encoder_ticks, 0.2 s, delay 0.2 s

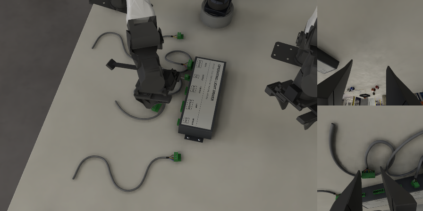R joints 34 27 93 51 74 -55, 382 -66 22, -2 32 -95, -100 -2 2, 43. L joints -3 -7 112 54 81 -34, 351 312 118, 36 -13 -92, 53 85 8, 75. Camera 1117 237 1188, -52 -20 -83, -37 93 1
2438,2354,3106,2625,2890,1417,43,2018,1965,3326,2665,2974,1661,75

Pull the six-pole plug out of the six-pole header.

2427,2317,2993,2753,2888,1403,43,2018,1965,3326,2665,2974,1661,75
